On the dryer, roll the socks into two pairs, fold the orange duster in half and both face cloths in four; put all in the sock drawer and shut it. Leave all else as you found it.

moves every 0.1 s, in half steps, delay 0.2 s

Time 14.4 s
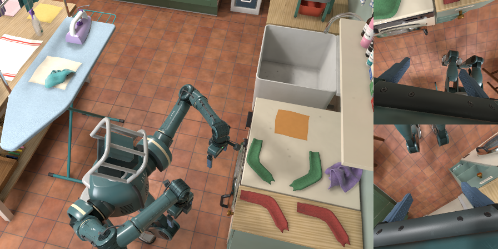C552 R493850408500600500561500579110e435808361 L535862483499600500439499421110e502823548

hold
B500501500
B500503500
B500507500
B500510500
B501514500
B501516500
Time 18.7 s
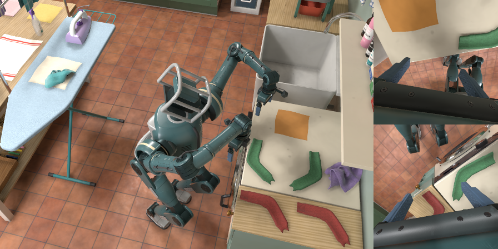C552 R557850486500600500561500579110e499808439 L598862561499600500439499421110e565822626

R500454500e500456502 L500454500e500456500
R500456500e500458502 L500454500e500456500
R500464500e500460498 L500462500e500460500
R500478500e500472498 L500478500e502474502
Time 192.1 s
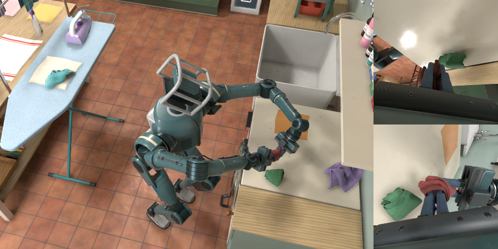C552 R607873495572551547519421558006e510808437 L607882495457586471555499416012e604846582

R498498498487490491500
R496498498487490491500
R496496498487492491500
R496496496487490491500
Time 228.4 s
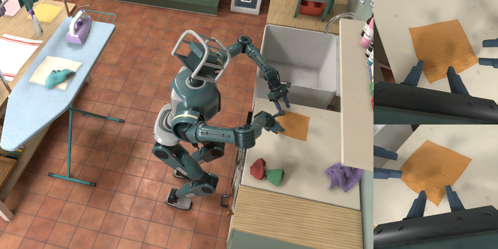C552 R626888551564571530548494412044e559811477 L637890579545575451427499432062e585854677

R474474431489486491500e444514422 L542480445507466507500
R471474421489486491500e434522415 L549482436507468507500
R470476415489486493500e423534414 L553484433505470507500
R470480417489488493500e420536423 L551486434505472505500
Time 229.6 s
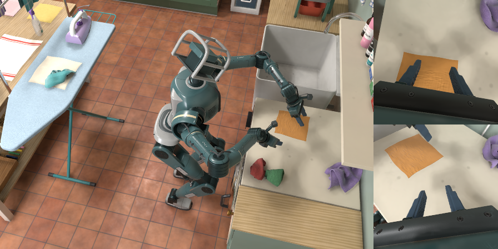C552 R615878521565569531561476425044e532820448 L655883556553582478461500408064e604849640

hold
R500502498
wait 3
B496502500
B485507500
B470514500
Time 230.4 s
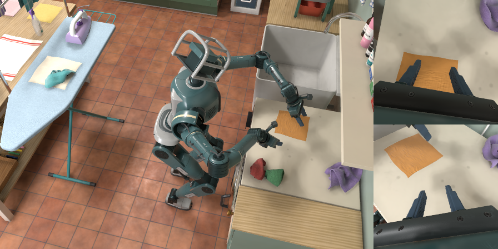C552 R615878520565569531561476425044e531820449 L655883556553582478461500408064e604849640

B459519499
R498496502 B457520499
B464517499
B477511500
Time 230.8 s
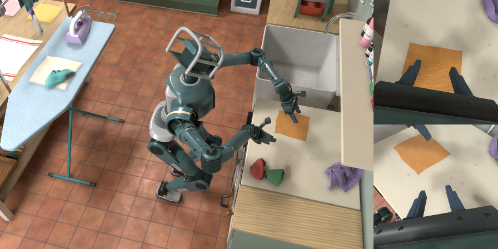C552 R603878529565569531561476425044e518820459 L643883565553582478461500408064e591849650

hold
hold
hold
hold
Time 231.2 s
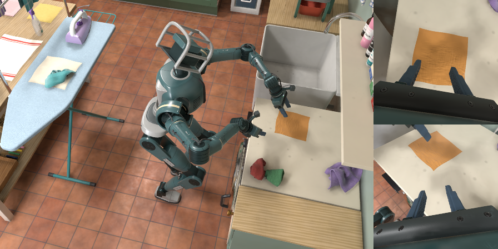C552 R596878535566569531561475425044e513820463 L636883571553582478461500408064e586849655

hold
hold
L507506491500498502500
L514512484500496504500
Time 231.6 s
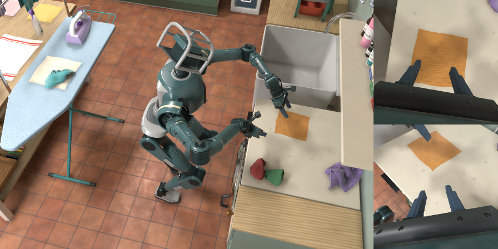C552 R597878535565569531561476425044e513820463 L637883570553582478461500408064e586849654

L521522475503494506500
L525528471503492506500
L523530471503492508500
L520530478501490508500
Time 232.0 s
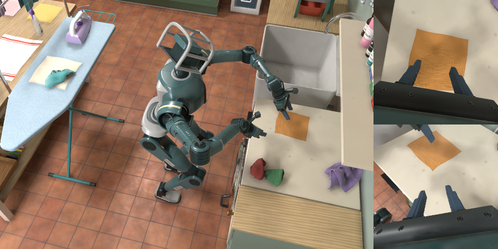C552 R597878535565569531561476425044e513820463 L640886566551584481464500407064e587850647

L511530487501492506500
L504528496
L502524500
L502520502
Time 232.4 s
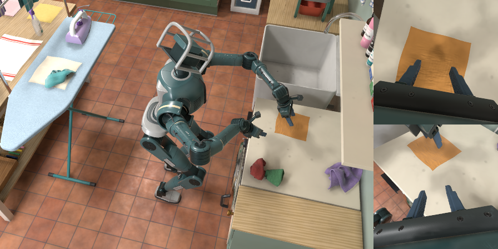C552 R597878535565569531561476425044e513820463 L643893562548587485470500405064e587852640

L500516500
L500512500
L500506500
hold
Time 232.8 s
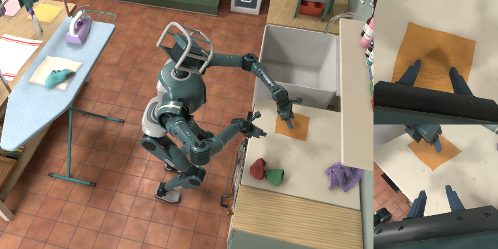C552 R597878535565569531561476425044e513820463 L643897562548587485470500405064e587854640

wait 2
L500502500
L500504500
L500506500
L500506500
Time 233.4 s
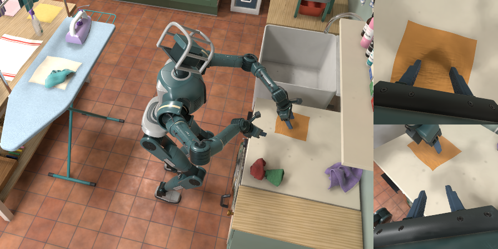C552 R597878535565569531561476425044e513820463 L643898562548587485470500405064e587855640

hold
hold
L498504502
L493504505
L487504508500498502500
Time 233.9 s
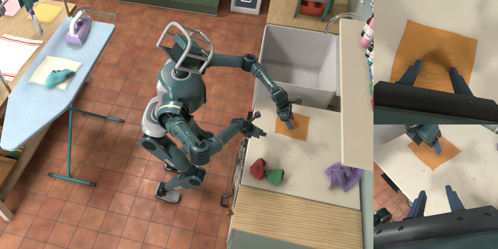C552 R597878535565569531561476425044e513820463 L643898562548586485470500405064e587855641

L481506510
L475506513
L472506515500498500500
L470506516
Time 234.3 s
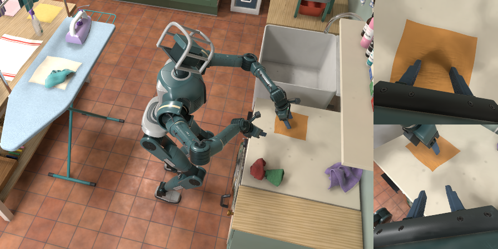C552 R597878535565569531561476425044e513820463 L640898564548586485470500405064e587855644

L470506516500498502500
L470506516
L472508515500496502500
L472508515
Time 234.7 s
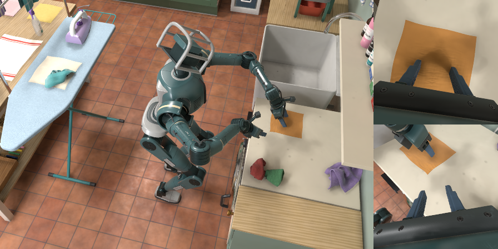C552 R597878535565569531561476425044e513820463 L634898567549586486471500404064e586856649

L470508516
L470506516
L470506516500498504500
L470506516
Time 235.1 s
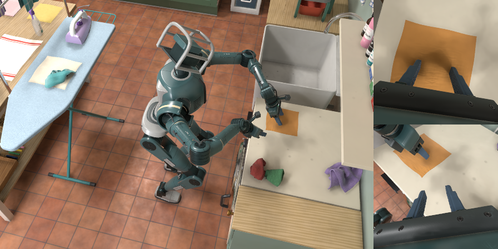C552 R597878535565569531561476425044e513820463 L629898570549586486473500404064e586857653

L470506516500498502500
L470506516500496502500
L470506516
L470506518
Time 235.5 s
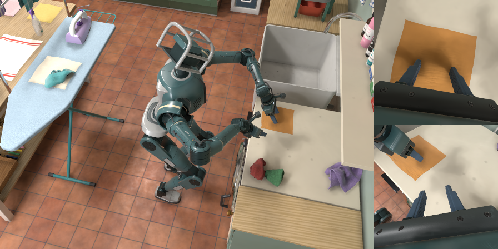C552 R597878535565569531561476425044e513820463 L623898573549586487474500403064e585857656

L470506516500498502500
L470506516
L470506516500498502500
L470506516500498502500
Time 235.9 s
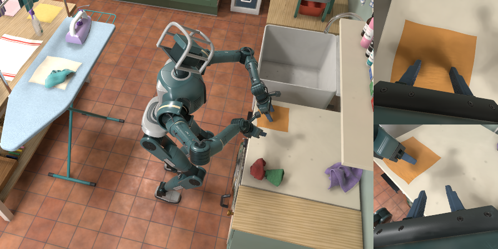C552 R597878535565569531561476425044e513820463 L616898577549587488476500403064e584858659

L472506515
L472506515500498502500
L472506515
L475506513500498502500
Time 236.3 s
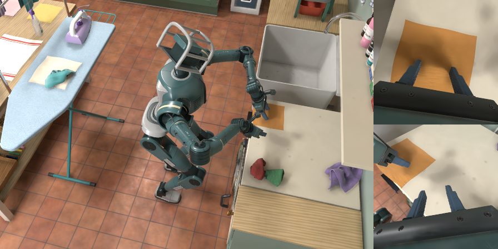C552 R597878535565569531561476425044e513820463 L611898580549587488476500403064e583858662

L483506510
L489506505
hold
hold
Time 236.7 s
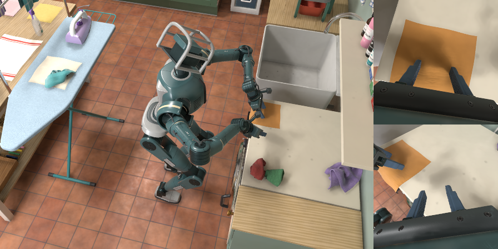C552 R597878535565569531561476425044e513820463 L606898582549587489477500403064e583859664

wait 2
R500500502496496498500 L498500502500498500490
R498500504492492497500 L498494502500498500490
R497500506487486493500 L500486500500500500490
R493500509483482490500 L500478498500500502490
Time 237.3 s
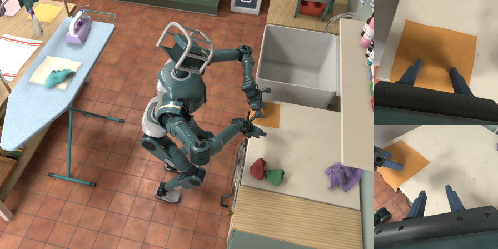C552 R597878535565569531562474426044e513820463 L606898582549587489478500402057e583858664

R491500513481480490500 L500474498
R490500517478478488500 L500476500
R488500520478476488500 L500480502496500498500
R484500522478476488500 L498482502488498499500
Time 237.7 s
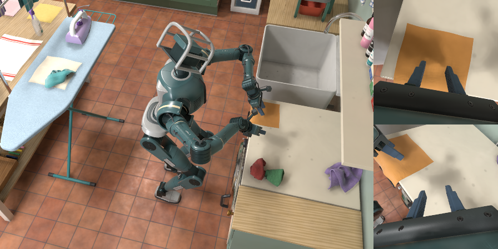C552 R595878537566569531569461439044e514819464 L606893582548587489478500402044e583856663

R481504528478478488500e512484513 L495484511480496500500
R476508533479478490500 L491488523476494503500
R470512540479476490500 L486490534474492503500
R467514542479476490500 L485490540474492501500
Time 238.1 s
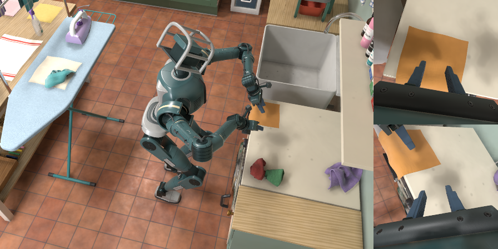C552 R592879543567568531574446459044e517816467 L605890584548586481480490403044e580857671

R467516544477478491500 L481490547472492501500
R469516544477478489500 L482490548472494501500
R473518541478476488500e534488530 L481492547474494503500
R478518535479476490500 L481494541474492503500
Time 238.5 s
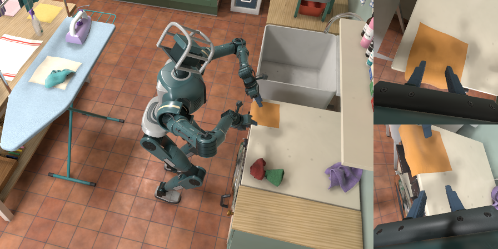C552 R585882552566568531575436482044e523815471 L602887593548581467486470406044e570859687

R485518530481480492500 L482496534474490505500
R489518525485484494500 L481500528475490511500
R495516523487488493500 L482504522476488517500
R496514521489490495500 L482506522478486519500
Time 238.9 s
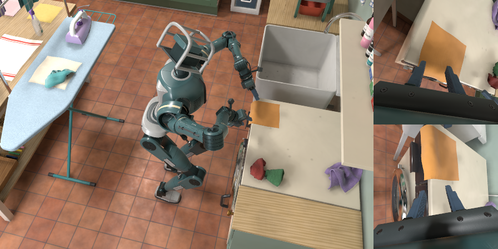C552 R581886559566568531571429504044e530813478 L598886601548575455493452412044e557858701

R496516521491490495500 L482510520478486521500
R496516519491490495500 L484514520478486521500
R498516516492490497500 L484518518478486521500
R500516516490490497500 L484520516478486521500
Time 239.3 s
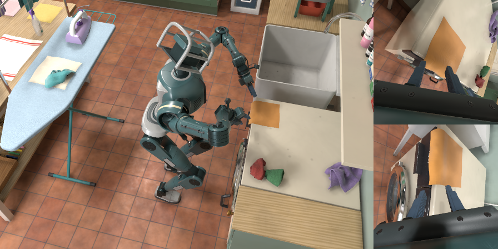C552 R580889563567568531567427515044e535814482 L594888606542574447510438422044e547856708

R499516512489490495500 L484522514478488519500
R499514510491492495500 L487520512480488516500
R501510506494494497500 L489516507486490514500
R500508504496496498500 L492512503491494509500
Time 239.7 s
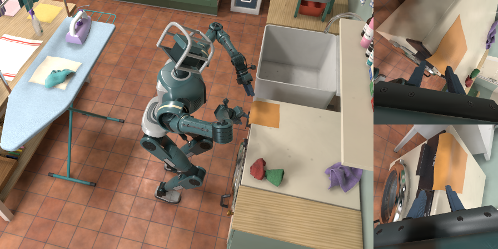C552 R579893566566568531563427525044e539815487 L590892609537570439527429435044e538853712

L496508500495498505500
hold
hold
hold
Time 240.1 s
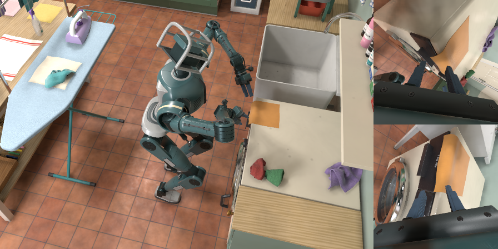C552 R579894567566568531562427529044e540815488 L589894610536568436534427441044e537852713

R502500502500500500512 L502500498500500500536
R504500502 L503500494
R506500503 L507500489
R506502503 L509502487
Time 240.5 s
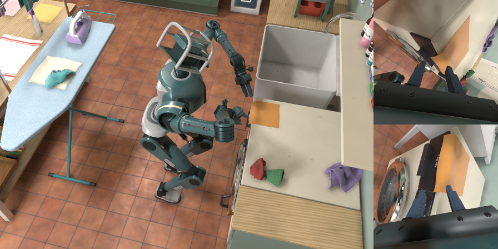C552 R580894567566568531562427529054e540815488 L589894609535568436534427440050e537852713

R506504503 L509504487
R508504503 L507504487
R508504501 L506506485
R508506499 L507508487
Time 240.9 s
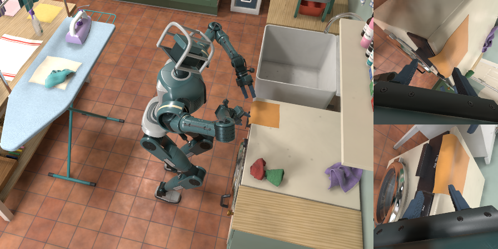C552 R581894568566568531562427529056e541816488 L591895607536568436534427440080e541855711

R508512497e505522489 L505514487
R508516497e506532485 L505520489
R508518497e507532487 L505524491
R508518499e507528489 L505524493
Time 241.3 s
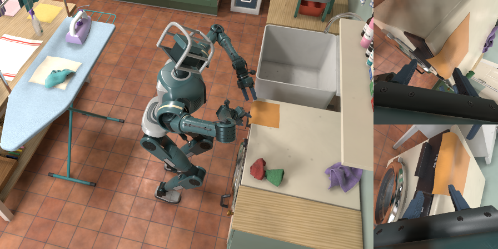C552 R583896568566568531562427529056e542820487 L592897604535568436534427440080e544858709

R506514499e505522493 L503520494
R504510500 L502516496
R502506500
L500502500
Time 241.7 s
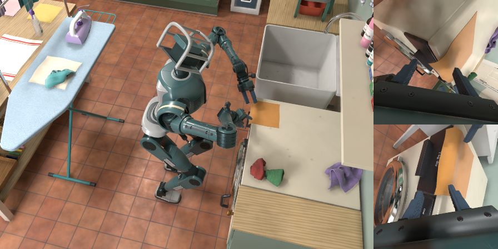C552 R584900568566568531562427529056e543824486 L593902602535568436533427440080e546860708

hold
hold
R502500502 L502500498
R506500501 L503500494
R510500503 L507500489e513500492
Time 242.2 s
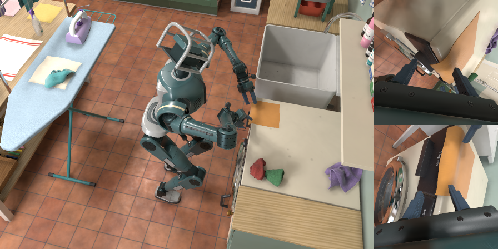C552 R585900568566568531562427529056e543825486 L593903602536568436534427441080e546860708

R514500502 L509500487
R519500504500498500500 L508500485502502500500
R519500504 L508502483
R519500504 L510500483
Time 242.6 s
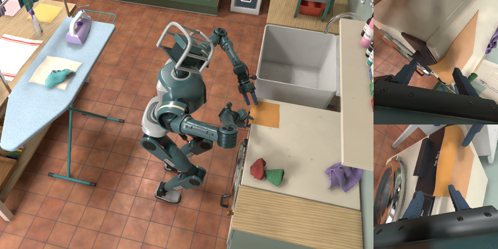C552 R587900568566568531562427529056e544825487 L594903600536568436533427440080e549861706

R515500504 L508502485
R512500503 L507500489
R508500501 L505500491
hold
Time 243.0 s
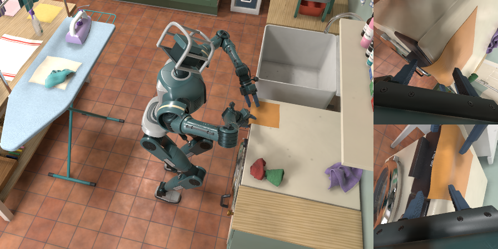C552 R591900569566568531562427529056e544825488 L596903596535569436533427440080e552864703

hold
hold
R498498498500500500478 L496496504500500498466
R494496497 L491494509
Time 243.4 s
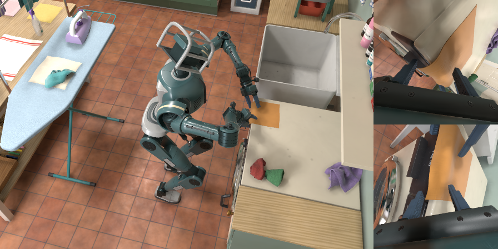C552 R591900569566568531562427529056e545825488 L597903596535569437533427440080e553864702

R492494497500502500500 L489492511498500500500
R492496499 L491490509
R494496499 L491490509
R494496497 L493492509
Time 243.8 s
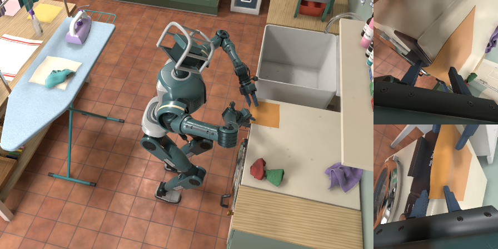C552 R590899569566568531562427529034e544824487 L595901598535568436533427440052e551862705

L495494505
hold
L500500500
hold
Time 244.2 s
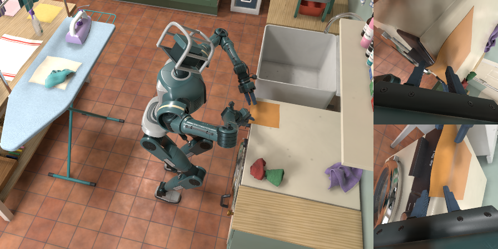C552 R589899568566568531562427529034e543824487 L594900599535568436533427440046e549861706

R500500500500500500484 L500500500500500500478
R498500496 L502498504
R497500494 L503496508
R497498492 L503494510500498500500
R497498492 L503496508
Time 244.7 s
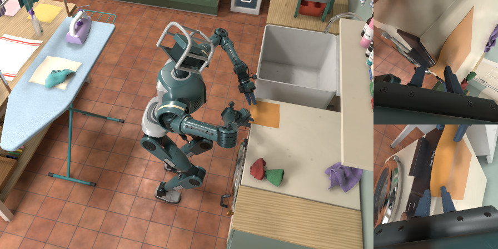C552 R589899568566568531562427529018e543824486 L594900599535568436533427440030e549860706

R497498494 L502498504
Re498496498
L500500502
hold
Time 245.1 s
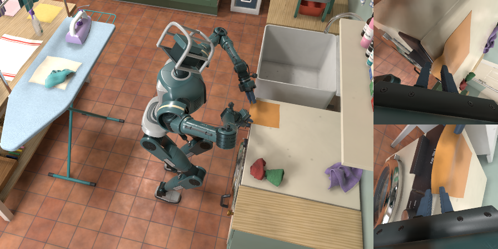C552 R588898566566568531562427529018e542823485 L594899601536568436533427441024e548860707

R500500500502500500482 L500500500500500500476
R500500498 L498500502
L497502506
R498500498 L497502508
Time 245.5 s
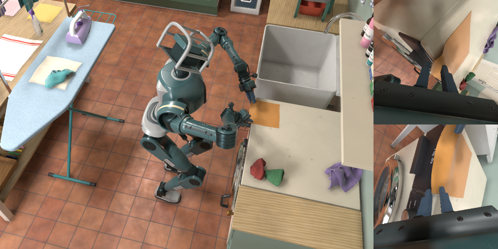C552 R588899566566568531562427528009e542824484 L594899601536568436533427441019e548860707

R498502496 L497502508
hold
hold
R500500500
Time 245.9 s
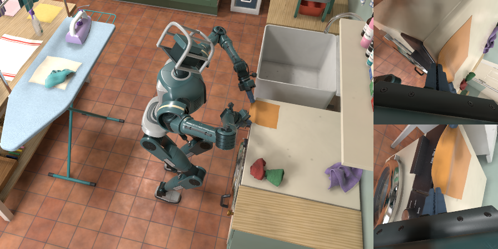C552 R588899566566568532562427528001e542824484 L594899602536568436533427441002e546859708

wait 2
R500494500 L502496500500500502500
R504490500500500502500 L504490500501500506500
R506484499501500506500 L508484497503500508500
R510478499501500510500e487460510 L509480495503500508500
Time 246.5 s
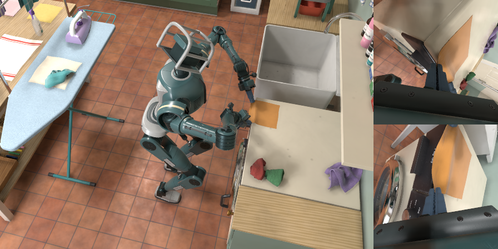C552 R588898566566568532562427528001e541823484 L594899602535568436534427441002e547859708

R512476501501500512500 L509478495501500512500
R512476501501500512500 L512476497502500514500
R514476496504500514500 L515476494504500516500
R515476494504500516500 L515478494504500518500
